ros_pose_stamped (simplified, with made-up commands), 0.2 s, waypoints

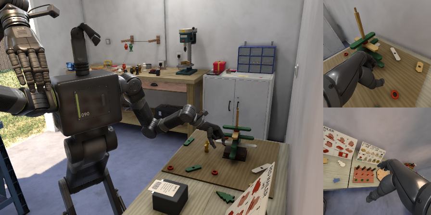R 438 -263 603, 0 0 -100, 100 0 0, 96, tips 15 -12 123, 21 106 124, 4 106 125, -13 107 122, -28 104 102. L 357 515 132, 52 -1 -85, -3 -100 0, 30, tips 15 -16 124, 15 -78 126, 6 -44 74, -10 -40 66, -21 -39 60. Base. Camera 1117 -381 739, -77 55 -33, 60 80 -4
right_pose: {position: {x: 0.4384, y: -0.2625, z: 0.6029}, orientation: {x: -0.707, y: -0.707, z: 0.001, w: 0.001}}
right_gripper: {position: 0.0960}
right_thumb: {thumb_x: 0.0149, thumb_y: -0.0120, thumb_z: 0.1231}
right_index: {index_x: 0.0211, index_y: 0.1056, index_z: 0.1242}
right_middle: {middle_x: 0.0039, middle_y: 0.1063, middle_z: 0.1253}
right_ring: {ring_x: -0.0125, ring_y: 0.1067, ring_z: 0.1216}
right_little: {little_x: -0.0282, little_y: 0.1043, little_z: 0.1022}
left_pose: {position: {x: 0.3566, y: 0.5155, z: 0.1324}, orientation: {x: 0.963, y: -0.016, z: 0.270, w: 0.003}}
left_gripper: {position: 0.0298}
left_thumb: {thumb_x: 0.0155, thumb_y: -0.0158, thumb_z: 0.1244}
left_index: {index_x: 0.0153, index_y: -0.0776, index_z: 0.1258}
left_middle: {middle_x: 0.0058, middle_y: -0.0437, middle_z: 0.0739}
left_ring: {ring_x: -0.0096, ring_y: -0.0402, ring_z: 0.0658}
left_little: {little_x: -0.0211, little_y: -0.0387, little_z: 0.0599}
base: {forward: 0.0000, left: 0.0000, turn_left: 0.000}

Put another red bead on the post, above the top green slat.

right_pose: {position: {x: 0.4385, y: -0.2625, z: 0.6029}, orientation: {x: -0.707, y: -0.707, z: 0.001, w: 0.001}}
left_pose: {position: {x: 0.3744, y: 0.4810, z: 0.0927}, orientation: {x: 0.962, y: -0.070, z: 0.264, w: 0.021}}
left_thumb: {thumb_x: 0.0154, thumb_y: -0.0159, thumb_z: 0.1244}
left_index: {index_x: 0.0153, index_y: -0.0774, index_z: 0.1258}
left_middle: {middle_x: 0.0057, middle_y: -0.0438, middle_z: 0.0741}
left_ring: {ring_x: -0.0097, ring_y: -0.0404, ring_z: 0.0654}
left_little: {little_x: -0.0208, little_y: -0.0386, little_z: 0.0600}
